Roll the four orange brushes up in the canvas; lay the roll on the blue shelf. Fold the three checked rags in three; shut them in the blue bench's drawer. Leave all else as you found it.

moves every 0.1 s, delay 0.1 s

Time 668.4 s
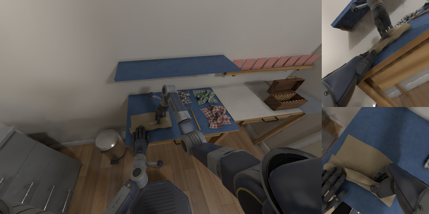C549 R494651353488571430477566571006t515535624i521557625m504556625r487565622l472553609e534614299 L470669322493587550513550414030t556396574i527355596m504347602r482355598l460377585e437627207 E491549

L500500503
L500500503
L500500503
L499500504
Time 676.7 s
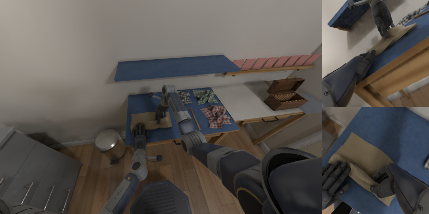C549 R494651353488571430477566571007t515535624i521558625m504556625r487565622l472553609e534614299 L470669328493586550513550415029t556396574i526357598m504347602r482355598l460377585e438629211 E491549

Li501499497
Li501499497
Li501499496
Li501498495
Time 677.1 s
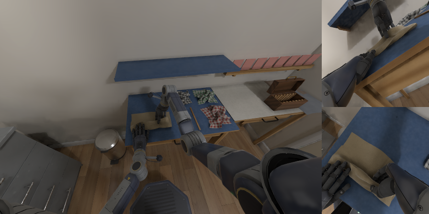C549 R494651353488571430477566571007t515535624i522558625m504556625r487565622l472553609e534614299 L470669328493586550513550415029t556396574i526357598m504347602r482355598l460377585e438629211 E491549

Li501498495
Li500500501
Li500502504
hold
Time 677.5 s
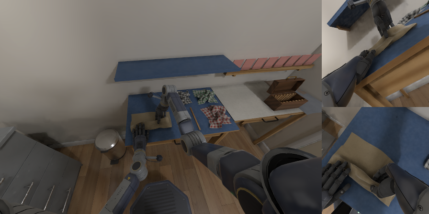C549 R494651353488571430477566571007t515535624i521557625m504556625r487565622l472553609e534614299 L470669328493587549513550414030t556396574i527355594m504347602r482355598l460377585e438629212 E491549

Li500501502
hold
hold
hold
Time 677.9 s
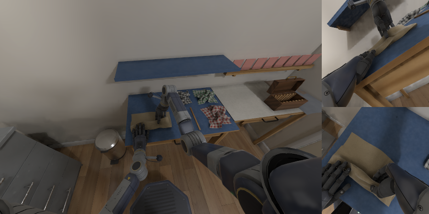C549 R494651353488571430477566571007t515535624i521557625m504556625r487565622l472553609e534614299 L470669328493587549513550414030t556396574i527356597m504347602r482355598l460377585e438629212 E491549

hold
hold
hold
Li499501500
hold
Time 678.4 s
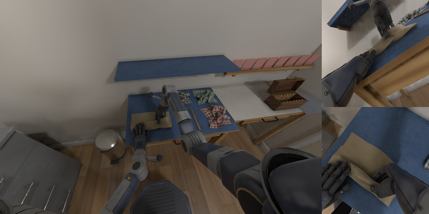C549 R494651353488571430477566571007t515535624i521558625m504556625r487565622l472553609e534614299 L470669328493587549513550414030t556396574i527356597m504347602r482355598l460377585e438629212 E491549

hold
L500498499
L500495499i500501501
L500491499i501500501
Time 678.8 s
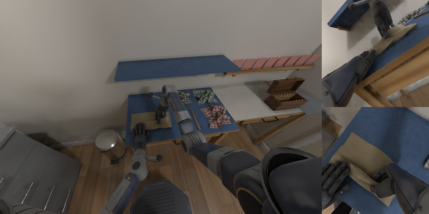C549 R494651353488571430477566571007t515535624i521557625m504556625r487565622l472553609e534614299 L470668328493587549513550414029t556396574i526357597m504347602r482355598l460377585e438629211 E491549

L501487499
L501483500
L500481501499501500500
L498481504497502498500
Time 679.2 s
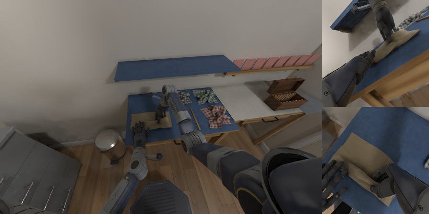C549 R494651353488571430477566571007t515535624i521557625m504556625r487565622l472553609e534614299 L470662328493587549513550414029t556396574i527357597m504347602r482355598l460377585e438628211 E491549

L496481507495502497500
L495482510492502496500
L495483512491503495500i500500499
L495483513490504494500
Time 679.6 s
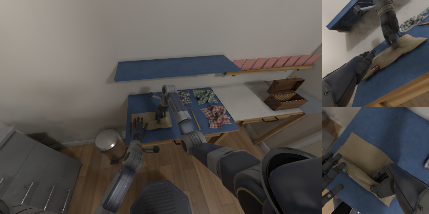C549 R494651353488571430477566571007t515535624i521557625m504556625r487565622l472553609e534614299 L468654333500592539512538408029t556396574i527357597m504347602r482355598l460377585e440630217 E491549

L495483513490505494500
L496483513490505494500
L496484513490504494500
L495484513490504494500
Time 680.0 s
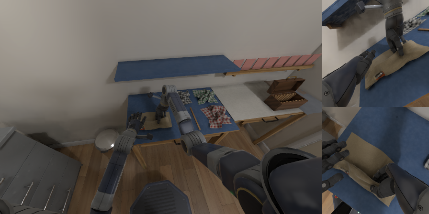C549 R494651353488571430477566571007t515535624i521557625m504556625r487565622l472553609e534614299 L466647338511597523508522403029t556396574i527357596m504347602r482355598l460377585e443633230 E491549

L495484513490504495500
L495485512491504495500
L496487510492503495500
Rr501500500 L497490507494502497500
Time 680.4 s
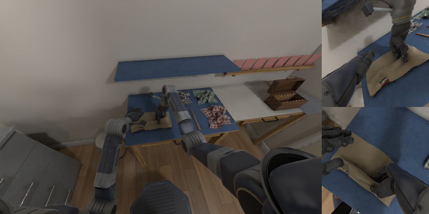C549 R494651353488571430477566571007t515535624i521557625m504556625r487565622l472553609e534614299 L464641343520598508504508400029t556396574i527357596m504347602r482355598l460377585e445632246 E491549

L498493504497501498500
L499496501499501499500
hold
hold
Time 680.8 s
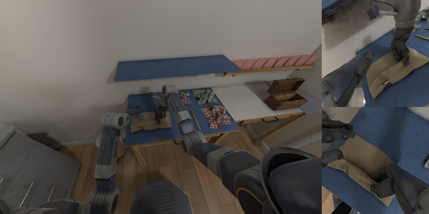C549 R494651353488571430477566571007t515535624i521557625m504556625r488565622l472553609e534614299 L464639344522597505502505400029t556396574i527357596m504347602r482355598l460377585e445631250 E491549

hold
Lt507505503i499503504m500501502
Lt522527517i497510511m500510509r501504504l501501501
Lt518556535i496525521m500522517r502512511l503504506
Lt488581545i495533523m500537519r504527520l507510512
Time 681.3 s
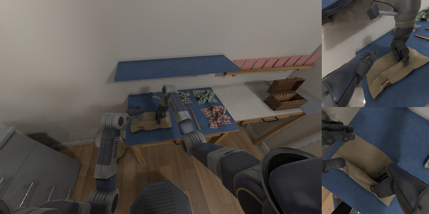C549 R494651353488571430477566571007t515535624i521557625m504556625r488565622l472553609e534614299 L464639344522597505502505400043t576421591i524368609m504358612r483360603l461378587e445631250 E491549

Lt442589533i497525515m500535513r504524516l509513513
Lt444562515i498514507r503523511l508513511
Lt463531500m499510501r501514505
Lt488512497m499503501l502505504
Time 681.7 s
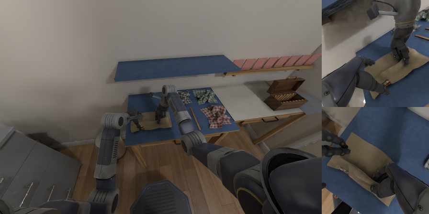C549 R494651353488571430477566571007t515535624i521557625m504556625r488565622l472553609e534614299 L464639344522597505502505400096t523505625i521395624m504392625r487388620l470392600e445631250 E491549

Lt495498500i500502501m500504501r500505501l501503502
L501501499t497487500i500511501m500511500r500511500l501507504
L501502500t498485501i500511501m500512500r500513500
L501504500t500489500i500512500m500511500r500512500l501508504
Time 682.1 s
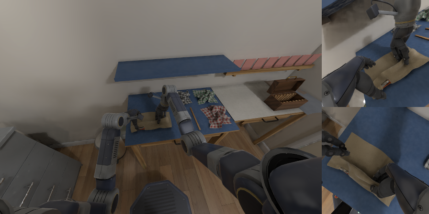C549 R494651353488571430477566571007t515535624i521557625m504556625r488565622l472553609e534614299 L464639344522597505502505400080t515499625i521405626m504403625r487403621l472402606e445632250 E491549

L502506500t500496500i500509500m500511500r500506500l501509503
L503508500t500497500i500504500m500505500r500506500l500504501
L503508500i500503500m500504500r500505500l500504501
L502508500t500495500i500501500m500499500
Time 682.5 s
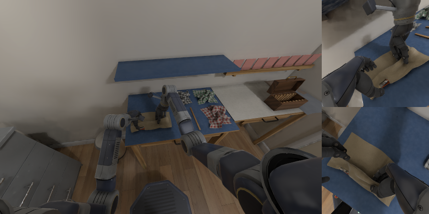C549 R494651353488571430477566571007t515535624i521557625m504556625r488565622l472553609e534614299 L465642345522597505502505400067t515494625i521412626m504412625r487411621l472409608e445632249 E491549

L502508500t500499500m500502500
L502509499t500498500i500501500
L501509499t500501500
L501509499
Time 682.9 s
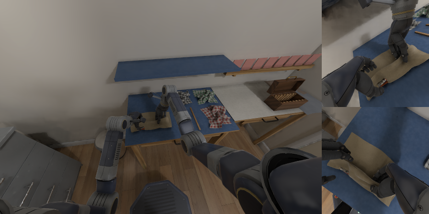C549 R494651353488571430477566571007t515535624i521557625m504556625r488565622l472553609e534614299 L466646345522597505502505400063t515491625i521413626m504413625r487413621l472411609e445632247 E491549

L500509500
L500509500t500501500
L500508499
L500508498
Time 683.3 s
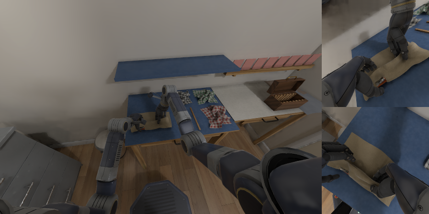C549 R494651353488571430477566571007t515535624i521557625m504556625r488565622l472553609e534614299 L466651345522597505502505400064t515492625i521414626m504414625r487413621l472411609e445632245 E491549

L500508499
L500506499
L500503500
hold
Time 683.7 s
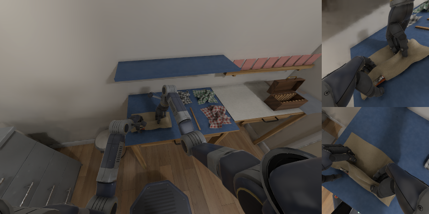C549 R494651353488571430477566571007t515535624i521557625m504556625r488565622l472553609e534614299 L466654345522597505502505400064t515492625i521414626m504414625r487413621l472411609e445632244 E491549

hold
hold
R500500498 L500499498t500494500i500506500m500507500r500507500l500508500
R500500497 L501499497499500500500t500489500i500511500m500512500r500512500l500513500
R501499496 Lt500489500i500511500m500512500r500512500l500512500
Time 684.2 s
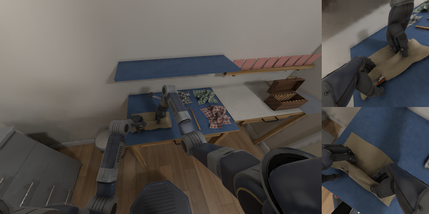C549 R494651352488571430477566571007t515535624i521557625m504556625r488565622l472553609e534614299 L466654345522597505502504400057t515489625i521417626m504418625r487417621l473417609e445632244 E491549

R501499496 Lt500490500i500510500m500505500r500506500l500505500
R501500496 L500499498t500497500m500505500r500505500l500504500
R500500496 L500499497t500497500
R500499496r499500500 Li500502500m500502500r500507500l500507500
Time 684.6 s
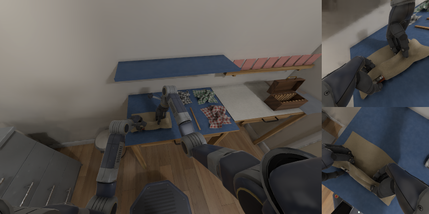C549 R494651351488571430477566571007t515535624i521557625m504556625r488565621l472553609e534615297 L466654344522598504502504400035t515479625i521429626m504428625r487428621l472427609e445632243 E491549

R501499496 L500500498t500494499i500504499m500502499r500507500l500506500
R501500496 L500500498499500500500t500498500i501500500m500501500r500499500l500499500
R501500497 L501499498i500499500
R500499496 L501499498t500501500r500496500
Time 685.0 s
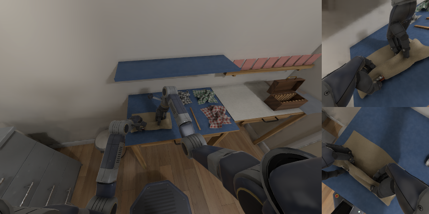C549 R494651350488571430477566571007t515535624i521557625m504556625r487565621l472553609e535616296 L466654344522598503502503400031t515476625i521430625m504430625r487430621l472429609e445632243 E491549

R500499496 L501499497r500499500
R501500496 L500499496
R501500496 L500500496
R501499496 L501500496499500500500
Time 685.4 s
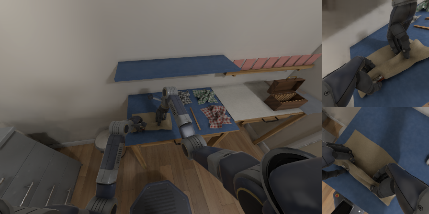C549 R494651349488571430477566571007t515535624i521557625m504556625r487564621l472553609e535617295 L466654343522598503502503400032t515477624i521430625m504430625r487429621l472427609e445633242 E491549

L501499495
R500500497 L501499495
R500500496 L501500495
hold
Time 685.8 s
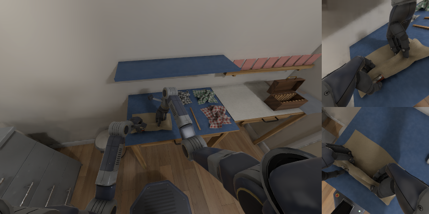C549 R494651348488571430477566571006t515535624i521557625m504556625r487565621l472553609e535617295 L466654341522598502502502400032t515477624i521430625m504430625r487429621l472427609e445633242 E491549

hold
hold
hold
hold
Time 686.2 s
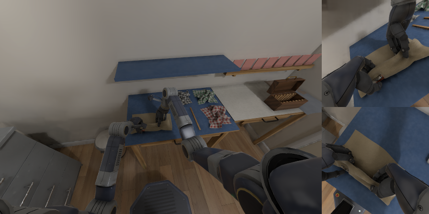C549 R494651347488571430477566571006t515535624i521557625m504556625r487564621l472553609e535617295 L466654341522598502502502400032t515477624i521430625m504430625r487429621l472427609e444633241 E491549

hold
hold
hold
hold
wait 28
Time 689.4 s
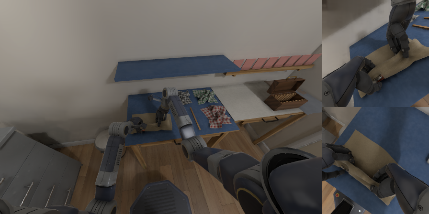C549 R494651347488571430477566571006t515535624i521557625m504556625r487564621l472553609e535617295 L466654341522598502502502400032t515477624i521430625m504430625r487429621l472427609e444633241 E491549

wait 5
R501498500
R500497501 L500499500
R500497501
R500498501 L500499500
